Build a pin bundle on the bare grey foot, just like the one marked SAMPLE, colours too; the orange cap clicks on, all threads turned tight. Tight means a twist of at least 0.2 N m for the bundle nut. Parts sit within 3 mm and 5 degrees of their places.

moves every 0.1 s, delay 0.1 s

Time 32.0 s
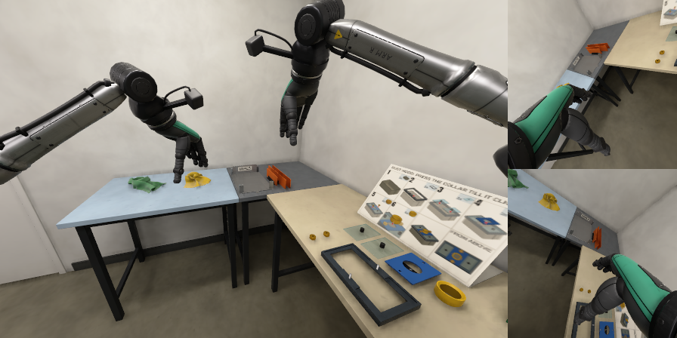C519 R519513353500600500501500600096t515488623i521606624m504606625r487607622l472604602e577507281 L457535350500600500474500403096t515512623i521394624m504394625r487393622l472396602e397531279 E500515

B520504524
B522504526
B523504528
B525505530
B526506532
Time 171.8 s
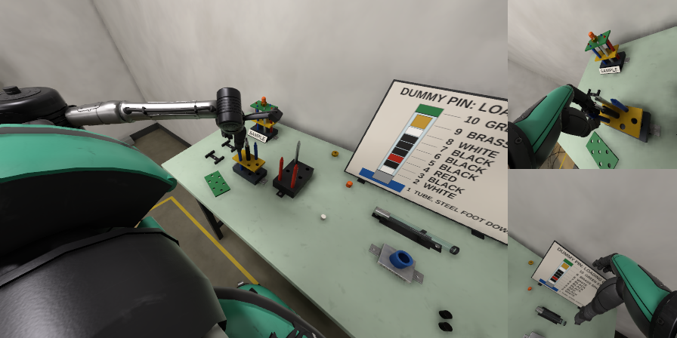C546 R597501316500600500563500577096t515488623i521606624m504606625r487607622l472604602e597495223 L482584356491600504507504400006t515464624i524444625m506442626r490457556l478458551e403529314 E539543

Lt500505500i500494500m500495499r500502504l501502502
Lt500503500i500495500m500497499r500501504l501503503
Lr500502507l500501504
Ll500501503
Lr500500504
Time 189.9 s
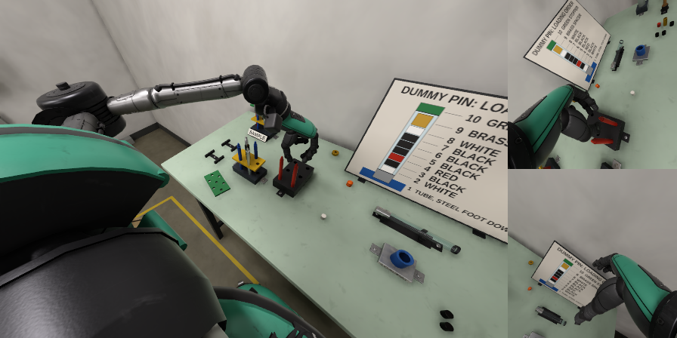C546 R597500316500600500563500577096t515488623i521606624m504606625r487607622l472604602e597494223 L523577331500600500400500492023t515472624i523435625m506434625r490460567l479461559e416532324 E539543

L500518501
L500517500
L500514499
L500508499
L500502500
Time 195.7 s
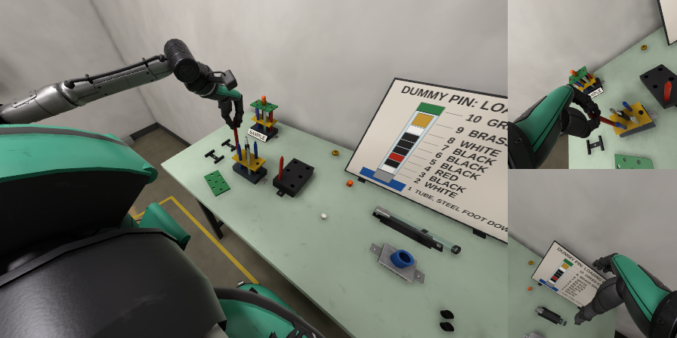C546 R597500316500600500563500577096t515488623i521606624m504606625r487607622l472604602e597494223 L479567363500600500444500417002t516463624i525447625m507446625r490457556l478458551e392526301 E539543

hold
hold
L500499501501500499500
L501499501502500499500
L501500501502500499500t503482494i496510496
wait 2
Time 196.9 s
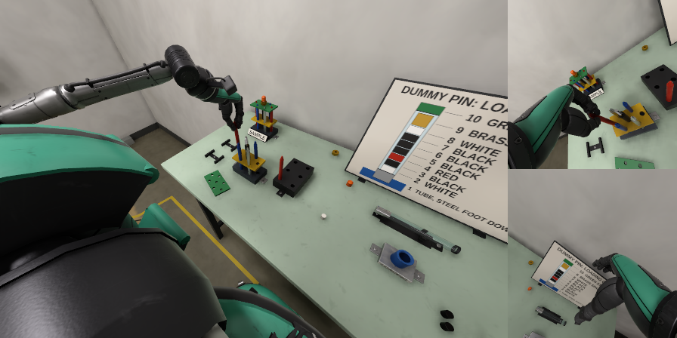C546 R597500316500600500563500577096t515488623i521606624m504606625r487607622l472604602e597494223 L480569364501600502443502418002t517463624i524446626m507446625r490457556l478458551e391525300 E539543

L500505500501500500500
L500505500
L500504499
L500499499
Lt501483493m499509496
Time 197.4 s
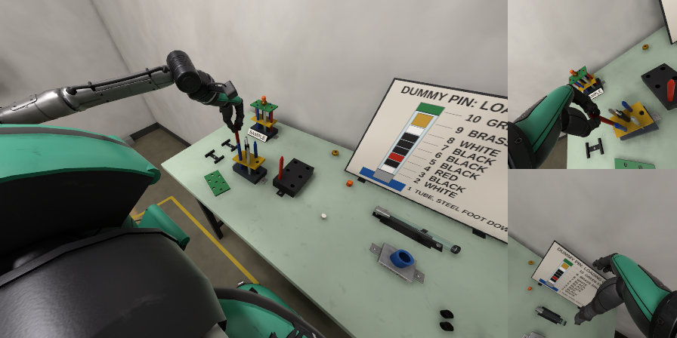C546 R597500316500600500563500577096t515488623i521606624m504606625r487607622l472604602e597494224 L480570364501600504444504418002t517463624i523446626m507446625r490457556l478458551e391525300 E539543

L500500501
hold
hold
hold
L500497499
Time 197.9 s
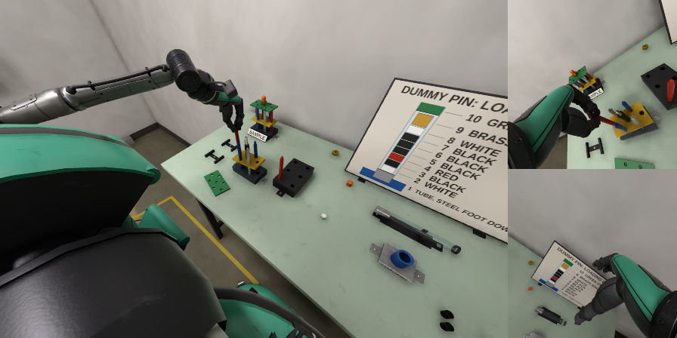C546 R597500316500600500563500577096t515488623i521606624m504606625r487607622l472604602e597494223 L480570364501600503443503418002t516463624i523446626m507446625r490457556l478458551e391525300 E539543

L500494499
L500494500
hold
hold
hold
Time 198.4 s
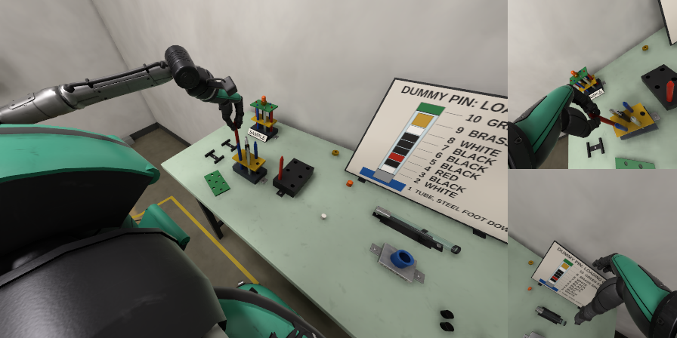C546 R597500316500600500563500577096t515488623i521606624m504606625r487607622l472604602e597494223 L480568364501600503443503418002t516463624i523446626m507446625r490457556l478458551e391525300 E539543

hold
L500499500
L500498500
L500498500500500501500
L500501499t500483494m499510495
L500504499
L500506500
L500506500
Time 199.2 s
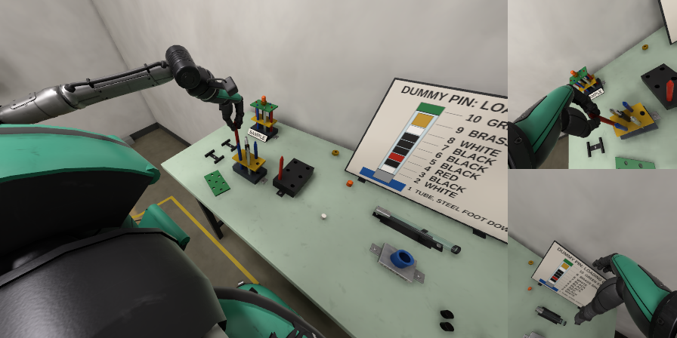C546 R597500316500600500563500577096t515488623i521606624m504606625r487607622l472604602e597494223 L480569363500600503443503418002t516463624i523447626m507446625r490457556l478458551e392525300 E539543

L500505500
L500504499
L500499500
L500499500
hold
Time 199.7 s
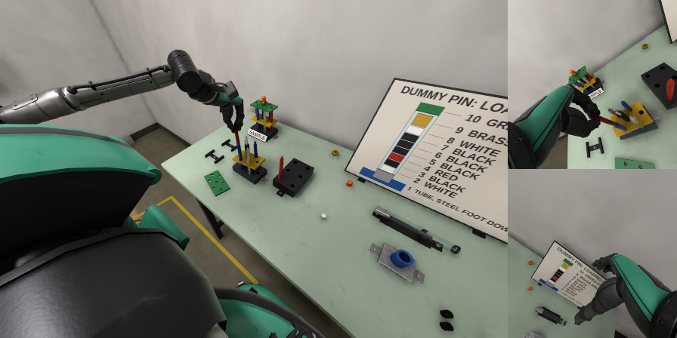C546 R597500316500600500563500577096t515488623i521606624m504606625r487607622l472604602e597494224 L480570364500600503443503418002t516463624i523447626m507446625r490457556l478458551e392525300 E539543

hold
hold
hold
hold
L500501500
L500503500
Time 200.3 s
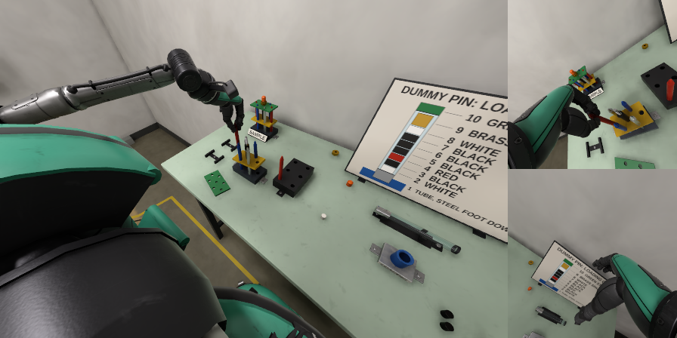C546 R597500316500600500563500577096t515488623i521606624m504606625r487607622l472604602e597494223 L480570364500600503443503418002t516463624i523447626m507446625r490457556l478458551e392525300 E539543

hold
L499503499
hold
L500502500
L501501501
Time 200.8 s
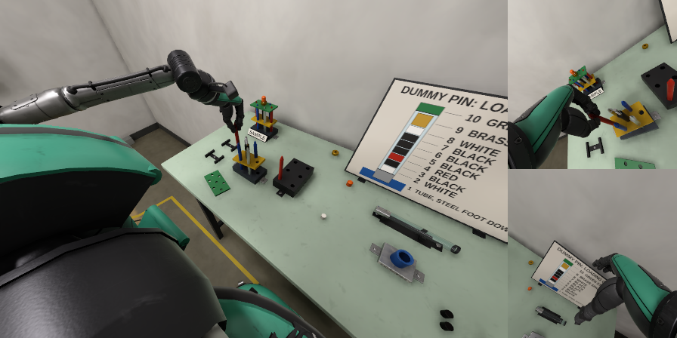C546 R597500316500600500563500577096t515488623i521606624m504606625r487607622l472604602e597494224 L480570364500600504443503418002t516464624i523447625m507446625r490457556l478458551e392525300 E539543

L500501501
L500500500t500482493i498510496
L501499499
L501500498
L500499498
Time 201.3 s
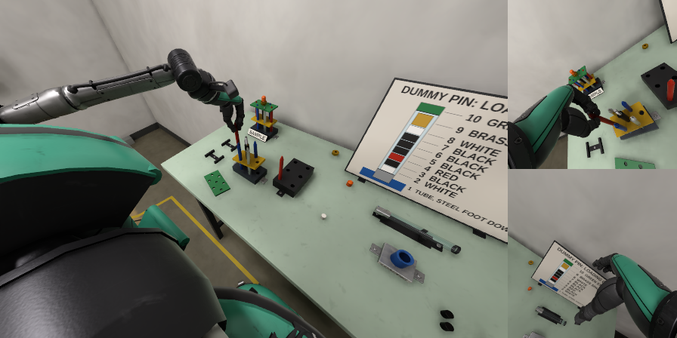C546 R597500316500600500563500577096t515488623i521606624m504606625r487607622l472604602e597494223 L480570364500600503443503418002t516463624i524447625m507446626r490457556l478458551e392525300 E539543

L499499499
L499500500
L499502500
hold
L500503500
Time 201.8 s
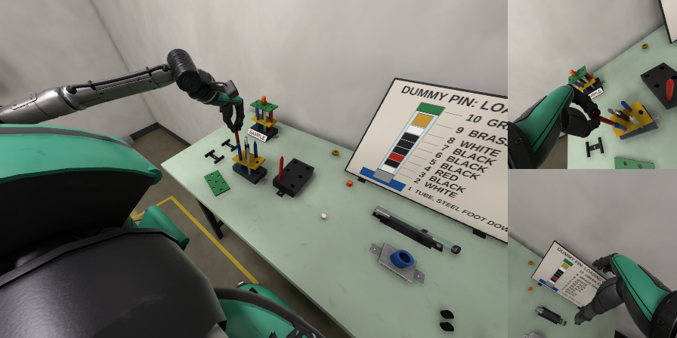C546 R597500316500600500563500577096t515488623i521606624m504606625r487607622l472604602e597494223 L480570363500600503443503418002t516463624i524447625m507446626r490457556l478458551e391525300 E539543

hold
L500502499
L499501500
L498501501
L499500502
L500499502
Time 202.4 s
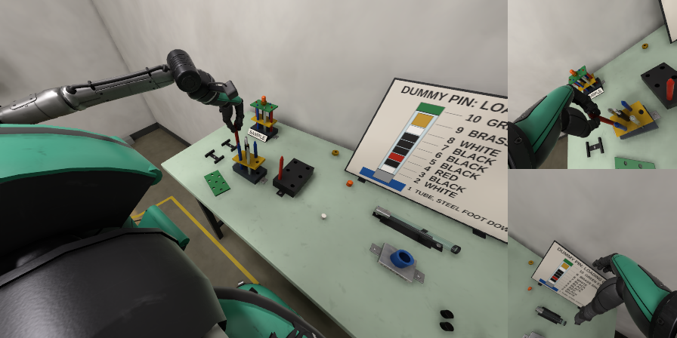C546 R597500316500600500563500577096t515488623i521606624m504606625r487607622l472604602e597494223 L480570364500600503443503418002t515463624i524447625m507446626r490457556l478458551e391525300 E539543

L501500501t501483493i498509496m498511494
L501501500
L500502500
hold
L500502500
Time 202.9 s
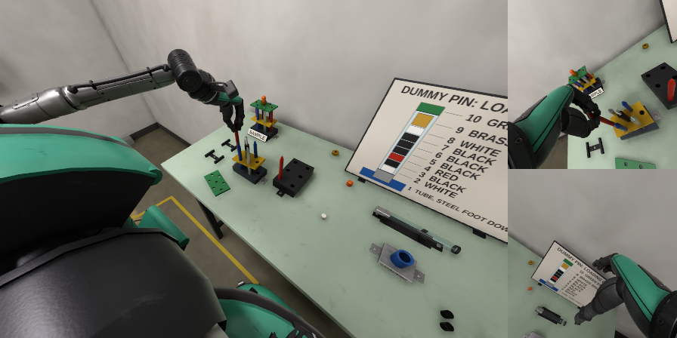C546 R597500316500600500563500577096t515488623i521606624m504606625r487607622l472604602e597494223 L480570364500600503443503418000t516462623i525448625m505446625r490457556l478458551e392525300 E539543

hold
L500503499
hold
L500504500
L500503500
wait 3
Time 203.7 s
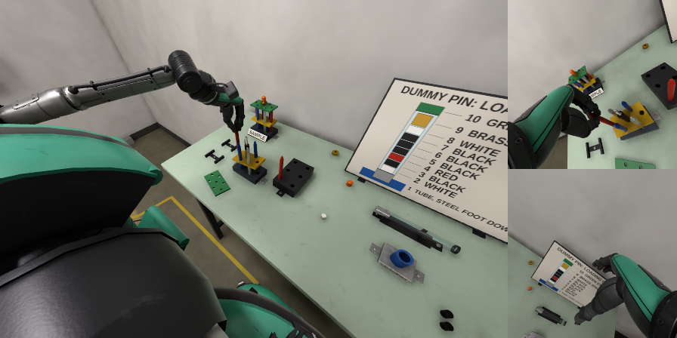C546 R597500316500600500563500577096t515488623i521606624m504606625r487607622l472604602e597494224 L480571364500600503443503418000t516462623i525449625m505446625r490457556l478458551e392525300 E539543

hold
hold
L499502500
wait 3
L500501500
hold
L501500500
L501499499
L501500499
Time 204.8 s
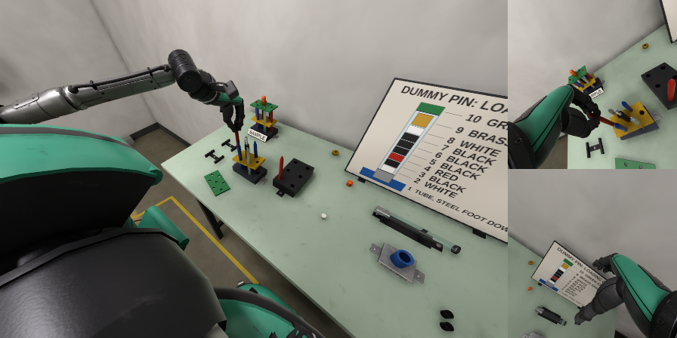C546 R597500316500600500563500577096t515488623i521606624m504606625r487607622l472604602e597494223 L480570364500600503443503418000t516462623i525449625m505446625r490457556l478458551e392525300 E539543

L500499499
L499499499
L498500499
L499502499
L500502500
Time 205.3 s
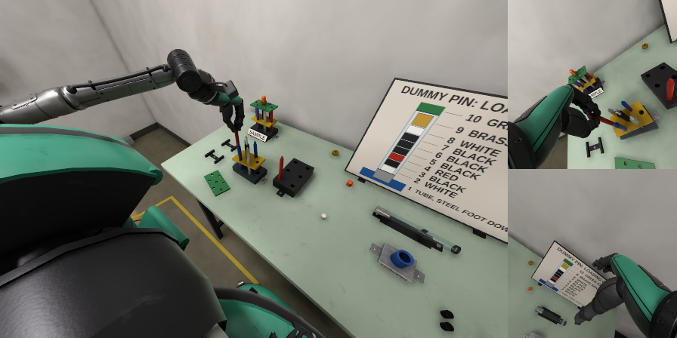C546 R597500316500600500563500577096t515488623i521606624m504606625r487607622l472604602e597494223 L480570364500600503443503418000t516462623i525449625m505446625r490457556l478458551e392525300 E539543

L500503500
hold
L500502500
L499501501
hold
L499500501
L499499502
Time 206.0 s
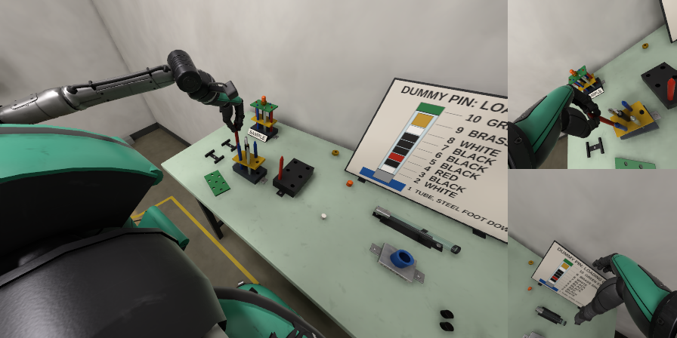C546 R597500316500600500563500577096t515488623i521606624m504606625r487607622l472604602e597494223 L480570364500600503443503418000t516462623i525449625m505446625r490457556l478458551e392525300 E539543

L500500501
L501499501
L502499500t500485495i497508497m500512494
hold
L501501500
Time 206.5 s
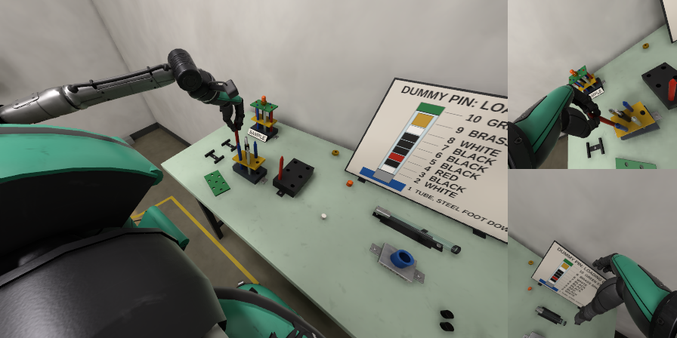C546 R597500316500600500563500577096t515488623i521606624m504606625r487607622l472604602e597494223 L480570364500600503443502418000t516462623i525449625m505446625r490457556l478458551e392525300 E539543

L501502500
L500503500t500484494m499511494
hold
L499503499
L500502499t501484494m500512493
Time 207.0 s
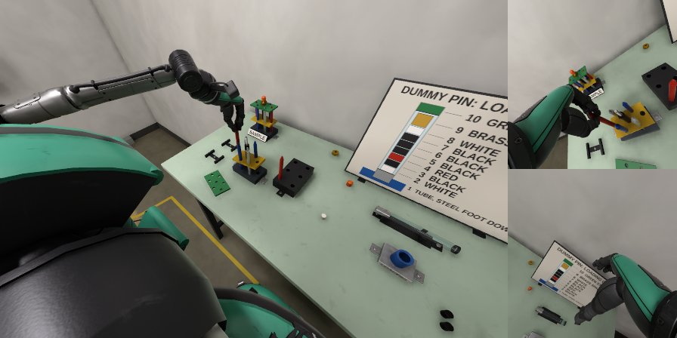C546 R597500316500600500563500577096t515488623i521606624m504606625r487607622l472604602e597494224 L480570365500600503443503418000t515462624i524449625m505446625r490457556l478458551e392525301 E539543

L501501499
hold
L500500499m499511494
L500500498
L501500498
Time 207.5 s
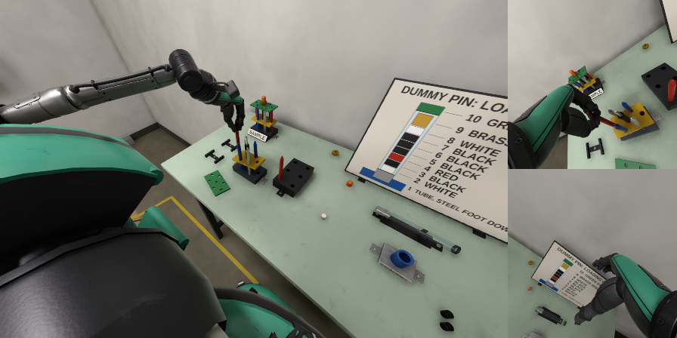C546 R597500316500600500563500577096t515488623i521606624m504606625r487607622l472604602e597494223 L480570364500600503443503418000t516462624i524449625m506446625r490457556l478458551e392525301 E539543

L500499498m500512493
hold
L500500500
L500502501t502483494m501509496
hold
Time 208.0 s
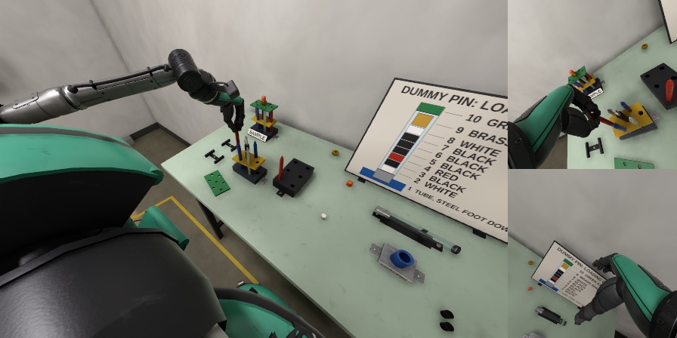C546 R597500316500600500563500577096t515488623i521606624m504606625r487607622l472604602e597494223 L480570363500600503443503418000t515462623i524449625m504447624r490457556l478458551e392525300 E539543

L500502500
L500503499
L500503499
L500503500
L500502500
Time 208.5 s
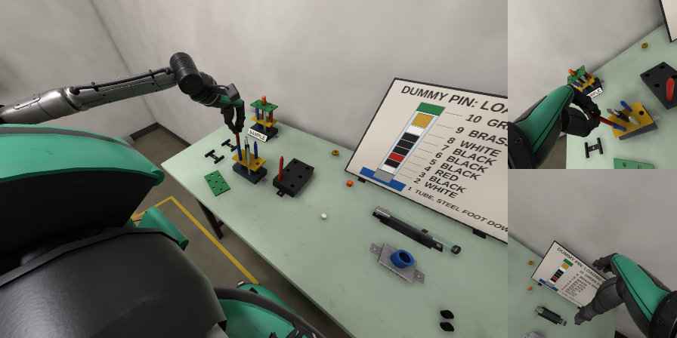C546 R597500316500600500563500577096t515488623i521606624m504606625r487607622l472604602e597494223 L480572364500600503443503418000t516462624i524448625m505446625r490457556l478458551e392525300 E539543

L500502500
L500502499
L500503499501500500500
L500503499
L500502500
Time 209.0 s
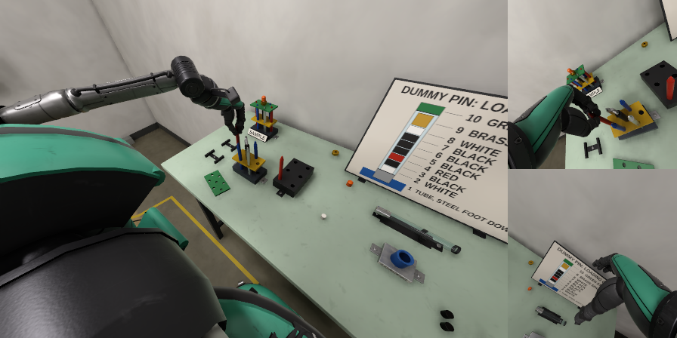C546 R597500316500600500563500577096t515488623i521606624m504606625r487607622l472604602e597494223 L480573364500600504443503418000t516462624i524448625m505446625r490457556l478458551e392525300 E539543

L500502500
L500502500500500501500
L500503500
L501503500
hold
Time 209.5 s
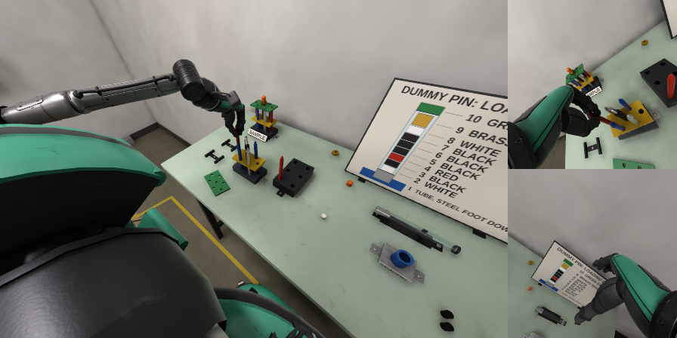C546 R597500316500600500563500577096t515488623i521606624m504606625r487607622l472604602e597494223 L480575364499600504443503418000t516462624i524448625m506446625r490457556l478458551e392525300 E539543

L500502499
L500503499
L500503500
L500502500
L500502500
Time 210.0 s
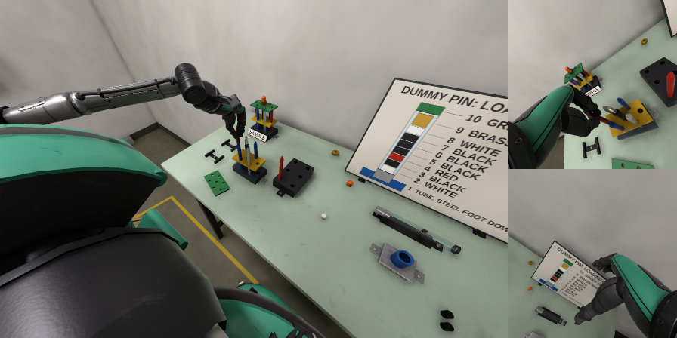C546 R597500316500600500563500577096t515488623i521606624m504606625r487607622l472604602e597494223 L480576364499600504443503418000t516462624i524448625m506446625r490457556l478458551e392525301 E539543

L500503500501500500500
L500503500
L500502499
L500502499
L500502500
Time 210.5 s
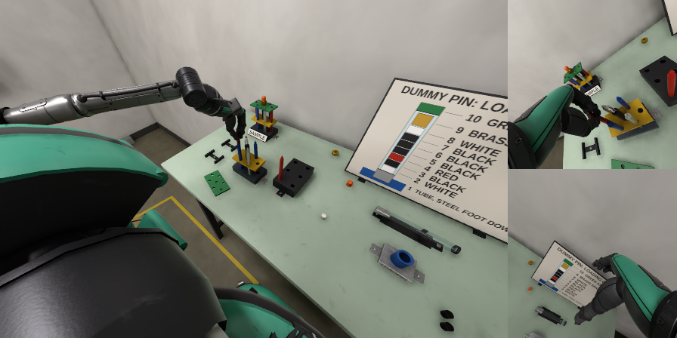C546 R597500316500600500563500577096t515488623i521606624m504606625r487607622l472604602e597494223 L480578364499600505443503418000t516462624i524448625m506446626r490457556l478458551e392525300 E539543

L500503500
L500503500
L500502500
L500502500
L500503500
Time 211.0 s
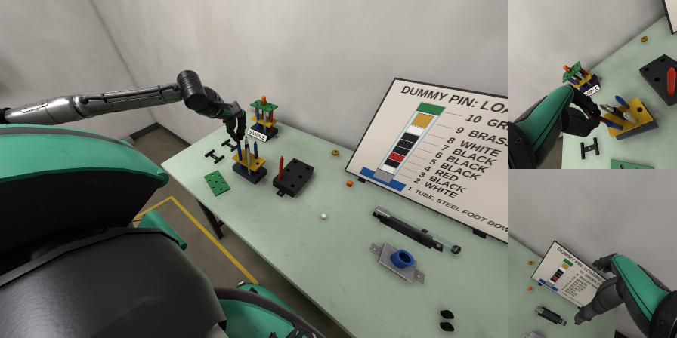C546 R597500316500600500563500577096t515488623i521606624m504606625r487607622l472604602e597494223 L480580364499600505443503418000t516462624i524448625m506446626r490457556l478458551e392525301 E539543

L500503499
L500502499
L500502500
L500503500
L500503500
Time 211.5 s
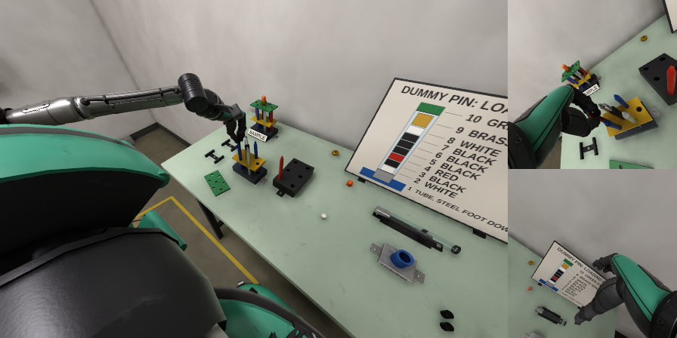C546 R597500316500600500563500577096t515488623i521606624m504606625r487607622l472604602e597494223 L480581364499600505443503418000t516462624i524448625m506446626r490457556l478458551e392525301 E539543

L500502500
L500502500
L500502499
L500502499
L500503500
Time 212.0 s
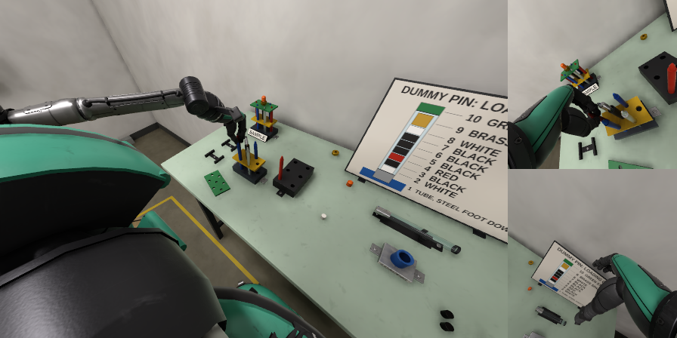C546 R597500316500600500563500577096t515488623i521606624m504606625r487607622l472604602e597494223 L480583364499600505443503418000t516462624i524448625m506446626r490457556l478458551e392525301 E539543

L500503500
L500502500
L500502500
L500503499
L500503499
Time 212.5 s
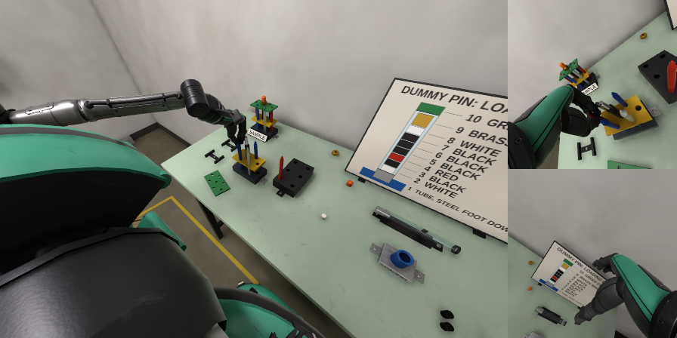C546 R597500316500600500563500577096t515488623i521606624m504606625r487607622l472604602e597494223 L480584364499600505443504418000t516462624i524448625m506446626r490457556l478458551e392525301 E539543

hold
L500504500500500500500
hold
L499504500500500501500
L499503499
